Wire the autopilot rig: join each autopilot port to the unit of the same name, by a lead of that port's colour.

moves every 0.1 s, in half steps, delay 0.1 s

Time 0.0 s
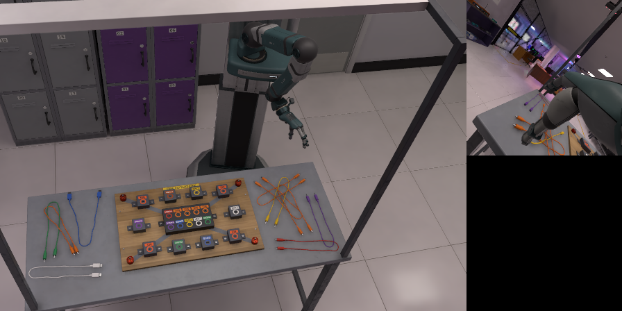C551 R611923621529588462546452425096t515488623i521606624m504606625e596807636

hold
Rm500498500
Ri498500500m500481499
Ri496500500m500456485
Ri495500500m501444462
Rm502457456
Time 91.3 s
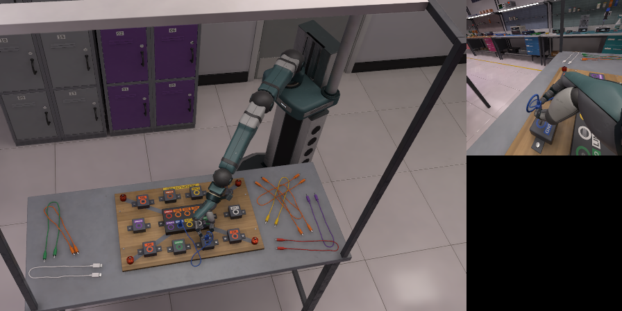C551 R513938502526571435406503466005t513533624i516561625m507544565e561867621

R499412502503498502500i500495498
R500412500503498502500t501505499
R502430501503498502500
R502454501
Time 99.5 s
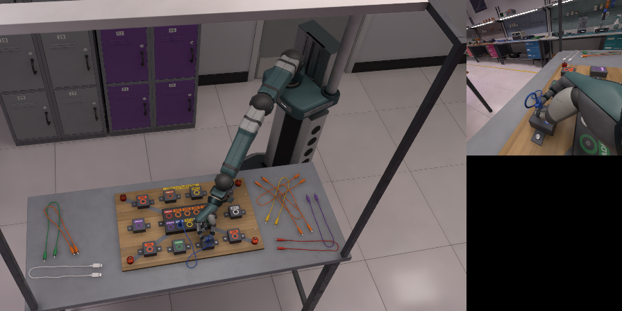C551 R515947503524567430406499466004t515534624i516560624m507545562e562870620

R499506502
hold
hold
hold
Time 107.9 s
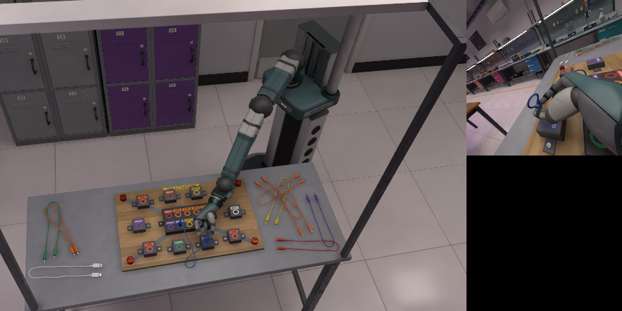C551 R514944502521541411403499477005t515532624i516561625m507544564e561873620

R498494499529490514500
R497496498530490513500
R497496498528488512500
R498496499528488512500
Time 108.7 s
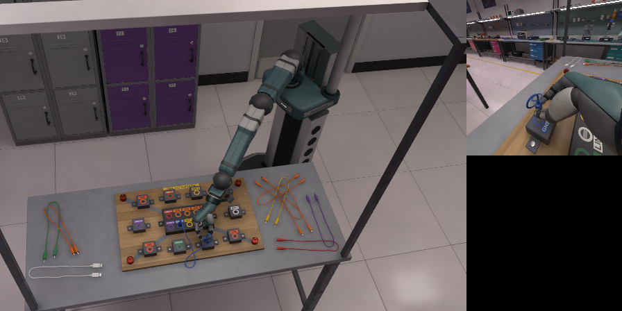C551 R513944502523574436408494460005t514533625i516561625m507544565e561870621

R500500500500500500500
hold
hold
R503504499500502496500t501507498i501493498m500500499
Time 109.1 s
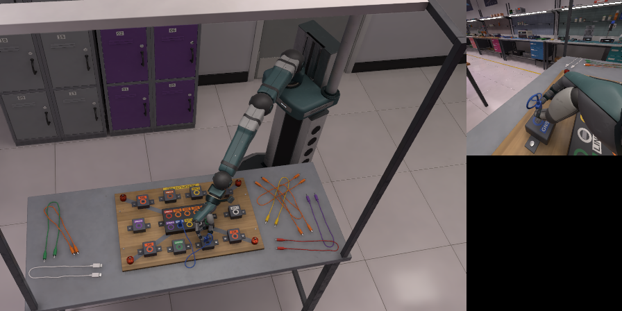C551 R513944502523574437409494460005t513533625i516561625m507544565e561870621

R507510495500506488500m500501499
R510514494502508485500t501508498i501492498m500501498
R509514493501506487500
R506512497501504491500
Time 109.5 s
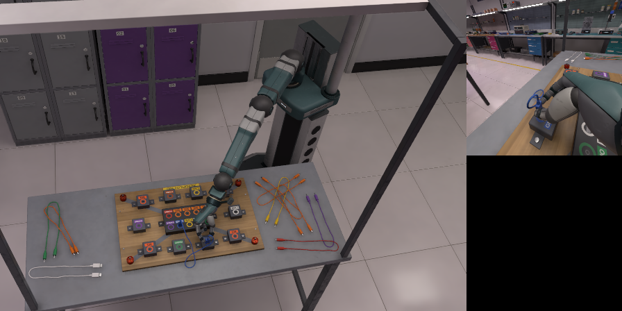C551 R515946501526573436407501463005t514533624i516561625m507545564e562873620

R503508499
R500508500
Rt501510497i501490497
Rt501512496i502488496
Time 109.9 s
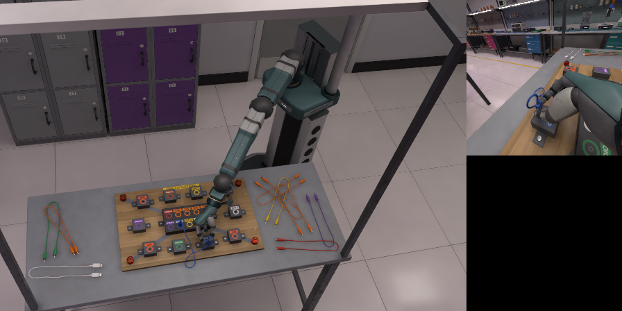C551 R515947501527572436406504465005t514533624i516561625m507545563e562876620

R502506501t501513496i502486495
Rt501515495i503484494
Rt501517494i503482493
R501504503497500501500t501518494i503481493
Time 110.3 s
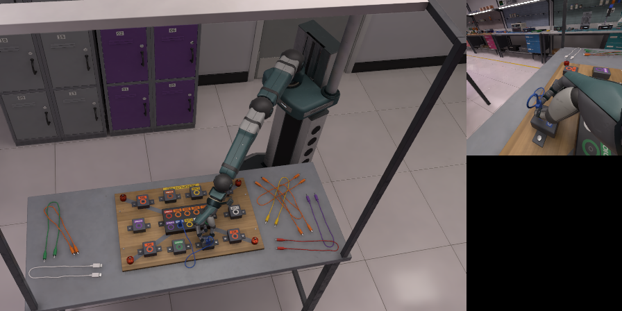C551 R515947501527572436406504465004t514534624i517560625m507545563e562876620

R501502510492502502500
R501500514486504504500
R500498516485504503500t502519493
R499498513487502502500t503516495i501484494
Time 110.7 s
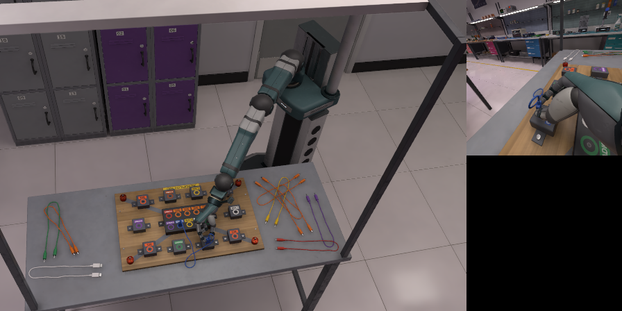C551 R515947503525568431406500466004t513534624i517560625m507545563e562871620

R500502507t503510497i500490496m500500499
Rt503508498i500492497
R500504500500500500500
R500504500
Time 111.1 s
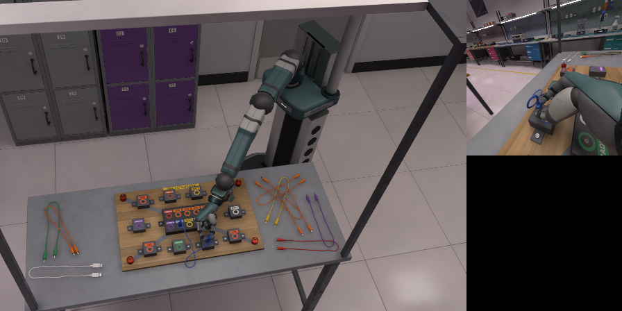C551 R515947504524565428406498467005t513533624i516560625m507545562e562869620

R500506500
R500506500t502510497i502491497
R500508500t502512497i502489497
Rt502514496i502487496
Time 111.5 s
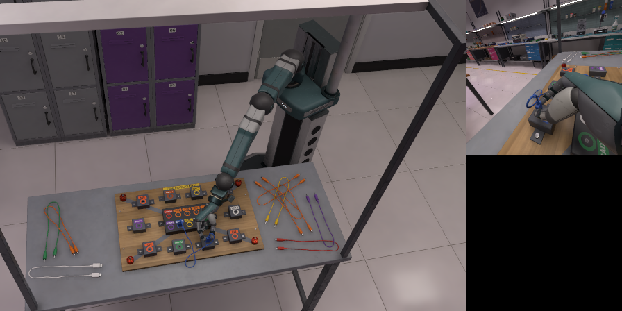C551 R515947504524565428406498467005t514533624i516560625m507545562e562870620

Rt502517494i502486495
Rt502519493i502484494
Rt502521493i502483493
Rt502520493
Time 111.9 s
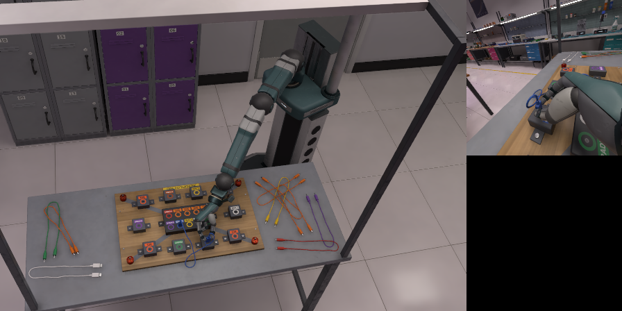C551 R515948504524565427406497467004t514533624i516559625m507545562e562870620

R500506500
R500502500
R498502499
R496502495
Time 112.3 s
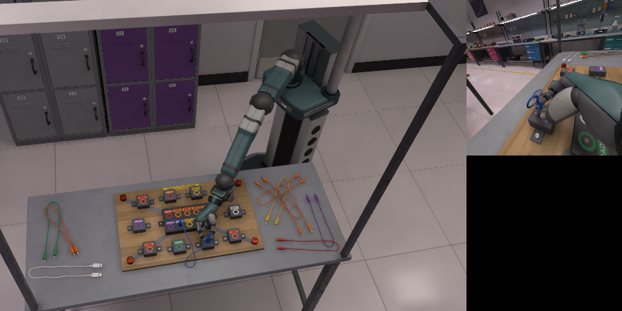C551 R515947504524565428406498467004t513533624i516559624m507545562e562870620

R499502495
R502504497
R505504499
R506504501
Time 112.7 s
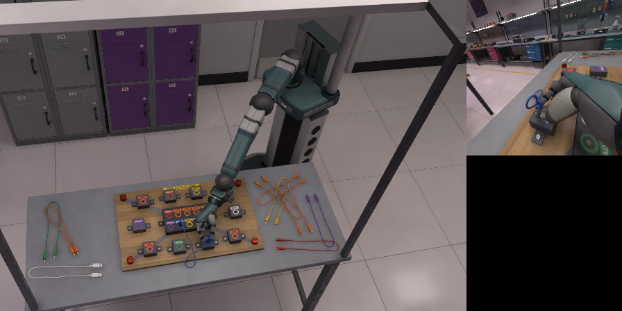C551 R515947503524565428406498467004t513533624i516559624m507545562e562871620

R506504506
R505504507
R500504507
R497504505
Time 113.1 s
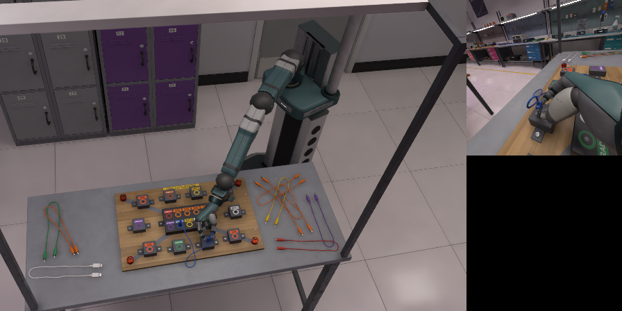C551 R516947504524565428406498467004t512533624i516560625m507545562e562869620

R496502502
R495502501
R494502499
R496502495
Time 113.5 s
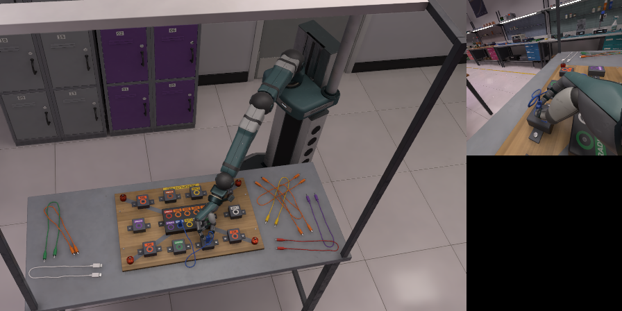C551 R515948505523565428406498467004t513533624i516559625m507545562e561869621

R497502494
R498502492
R500504493
R503504495
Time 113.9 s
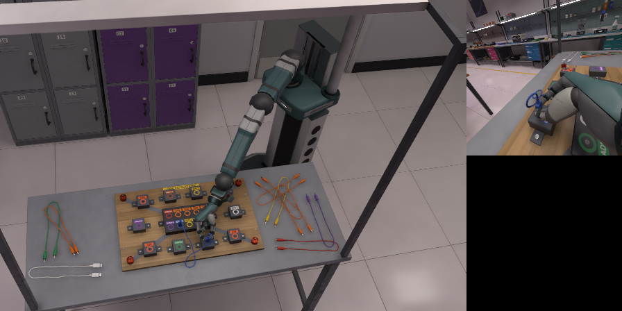C551 R515947504524565428406498467004t514533624i516559625m507545562e562870621

R503504499
R501506503
R500506504
R500506504
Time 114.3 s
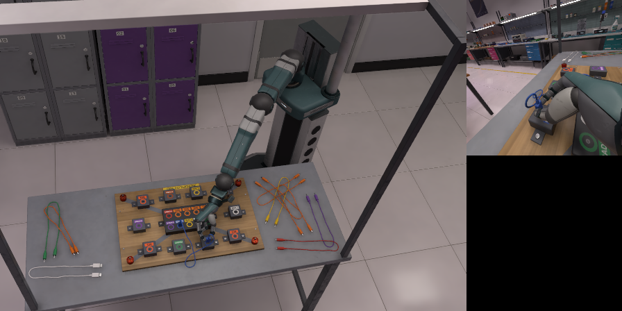C551 R515948504524565428406498467004t514533624i516560625m507545562e562870620

hold
R500506500
hold
hold
R500504500
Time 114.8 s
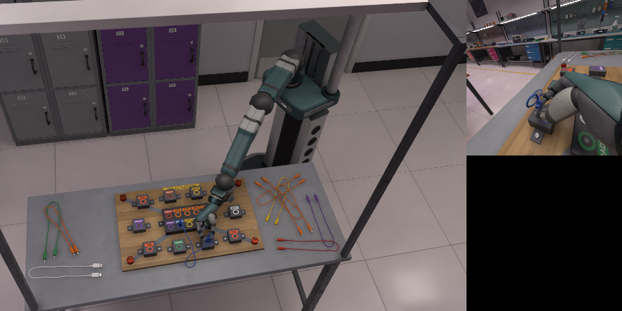C551 R515948504524565428406498467004t514533624i516560625m507545562e562870620

R498502499
R496502495
R495502493
R500502493
R505504496
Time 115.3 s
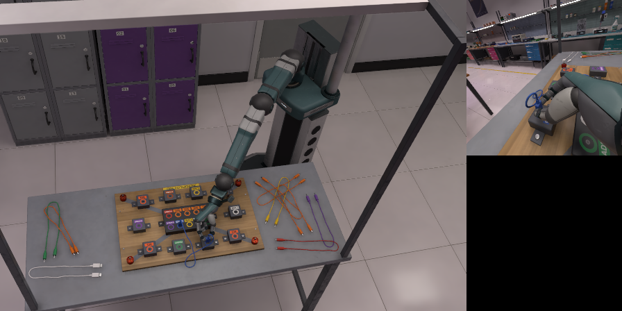C551 R515947503524565428406498467004t514533624i516559625m507545562e562871620

R507504500
R508504502
R508504507
R504504509
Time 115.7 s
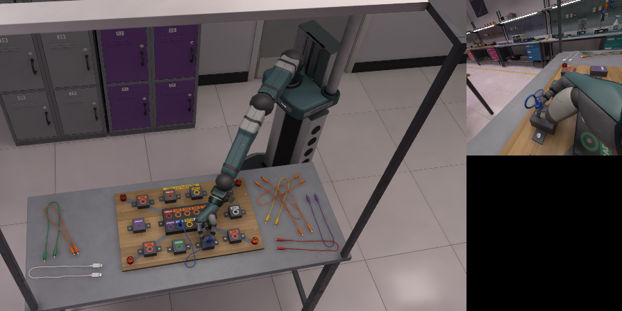C551 R516947503524565428406498467004t513533624i516560625m507545562e562870620

R498504511
R496504507
R494502503
R491502499
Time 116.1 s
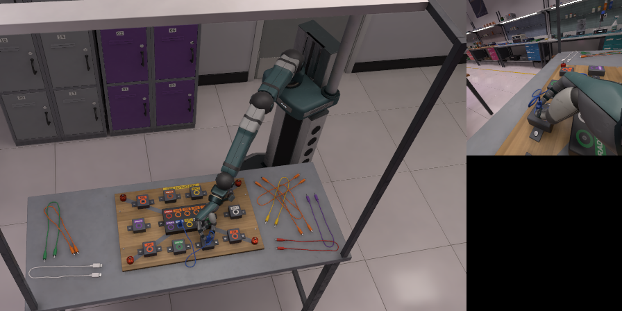C551 R515948505524565428406498467004t513533624i516560625m507545562e562868621

R490502497
R492502493
R496502491
R500504488
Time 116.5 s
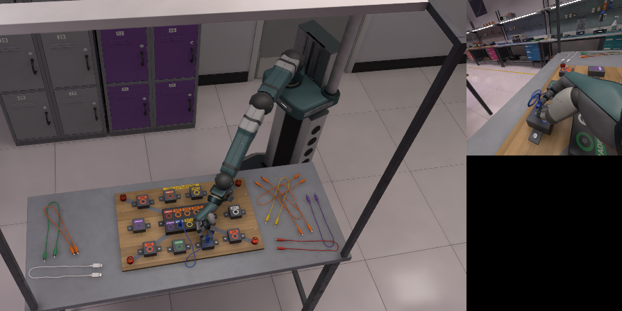C551 R514948504523565428406498467004t514533624i516560625m507545562e561870621

R503504490
R505504496t499520493
R503504502
R500506507
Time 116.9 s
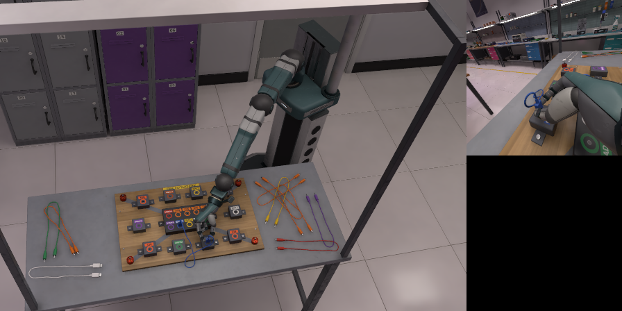C551 R515947503524565428406498467004t514533624i516560625m507545562e562871620

hold
hold
hold
R500502500t502518494i503484494
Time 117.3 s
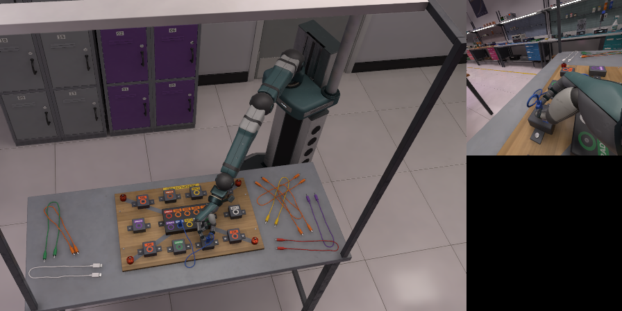C551 R515948504524565428406498467004t512533624i516560625m507545562e562870620

R498496499t502517495i502486495
R497490498t502516495
R495486497t502513496i502489496
R493484496t502508498i501494498
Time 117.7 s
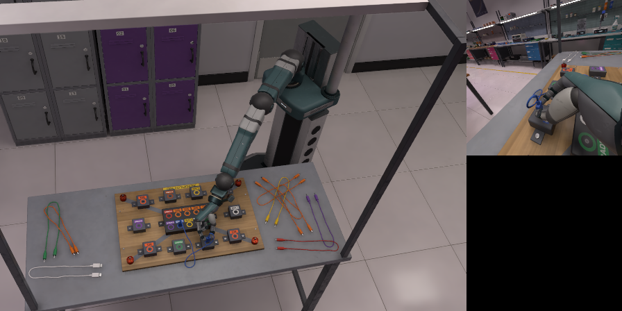C551 R515947504524565428406498467004t511534624i516560625m507545562e562869621

R491486495t503506499i501495499m500500501
R493492496
Rm499500502
hold
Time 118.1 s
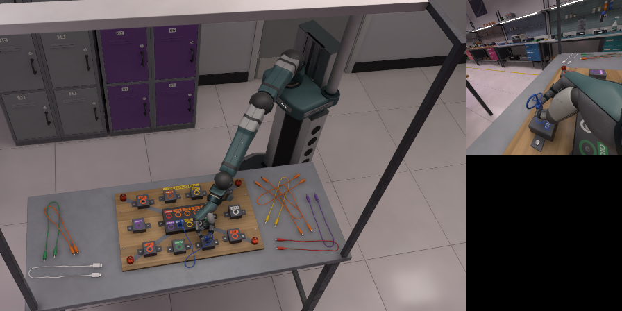C551 R513944503523565428406498467005t512533624i516561625m507545563e561869621

hold
R505506496502500497500t502508498i501492498
R510510492507500492500
R510512492507500492500t502509497i501491497m500500499
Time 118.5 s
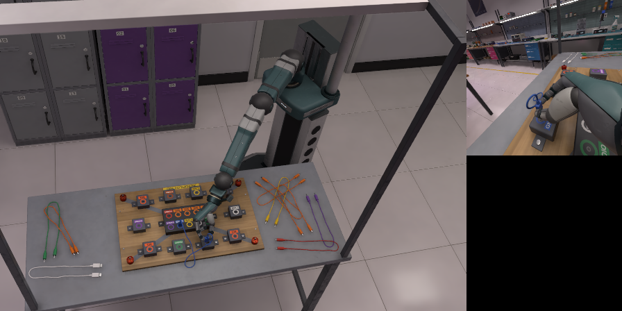C551 R514945502524566429405500467005t513533624i516561625m506545564e561870621

R506512494505500496500
R502510497
R501508498501500498500
Rt502510497i501491497
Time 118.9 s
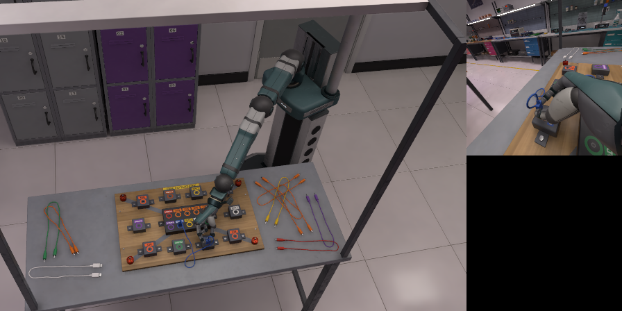C551 R515947501526567431405503468004t513534624i516561625m506545563e562874620

Rt502511497i502489497
Rt502513496i502487496
Rt502515496i502485495
R501504503t502519494i503481493
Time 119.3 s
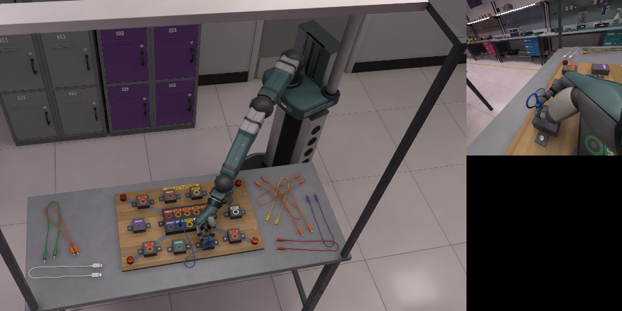C551 R515947501526567430405504468004t513534624i516561625m506545563e562874620

R500502507495500501500t503523491i504477490
R500500512489502503500t503524491i504476490
R499498513486502504500
R499496513486502504500t504517495i500483494
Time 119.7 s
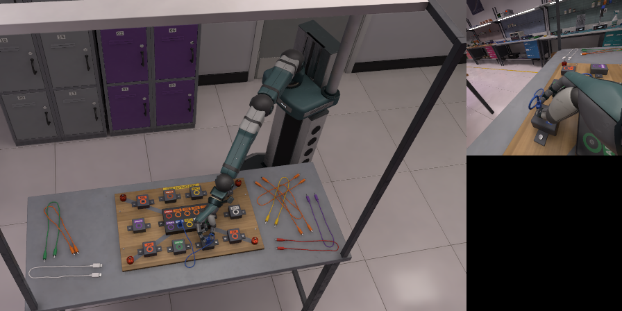C551 R515947503525564427405501469003t511535624i516560625m506545563e562872620

R501498510491502504500t505510497i502489497m500500499
R501502503
R500504500500500500500t504511497
R500506500
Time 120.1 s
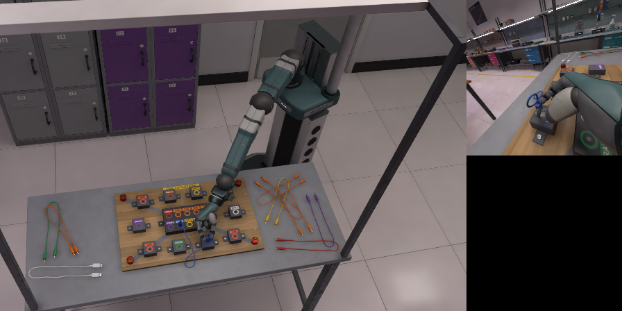C551 R515947504523560423405497469004t514534624i516561625m506545562e562869620

hold
R500504500
R500506500
R500506500
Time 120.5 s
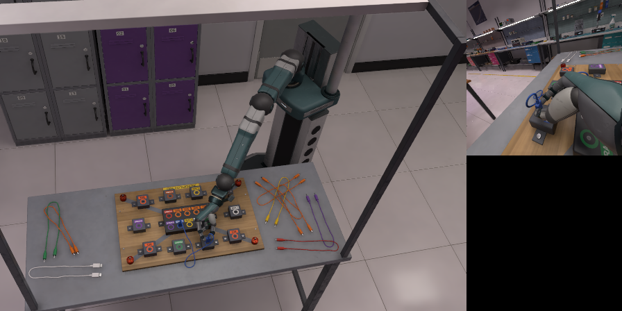C551 R515948504523560424405497469004t514533624i516561625m506545562e562870620

Rt502514495i502487495m500500501
Rt502517494i502484494
Rt502519493i503482493
Rt502522492i503480492
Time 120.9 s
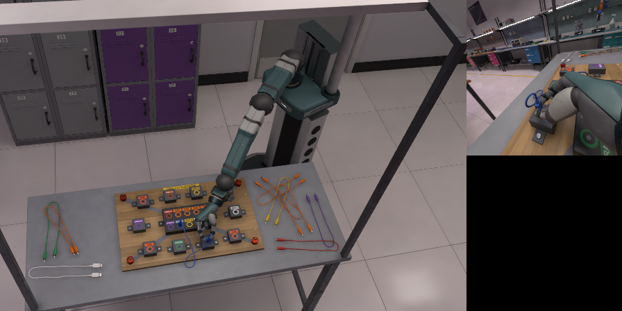C551 R515948504523560423405497469004t514534624i516560625m506545563e562870620

Rt503525490i504477490
R500502500
hold
R498502496t503524491
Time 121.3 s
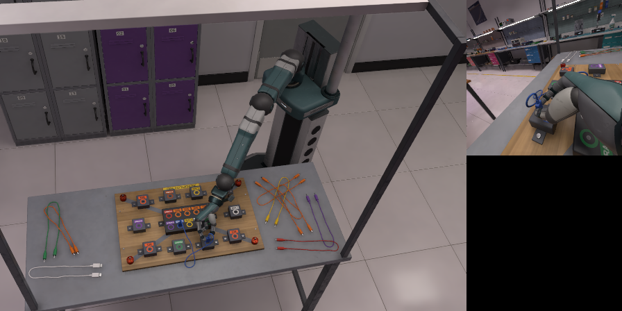C551 R515948504523560424405497469003t514534624i516560625m506545563e562870620

R497502494
R499502495
R502502497
R505502499
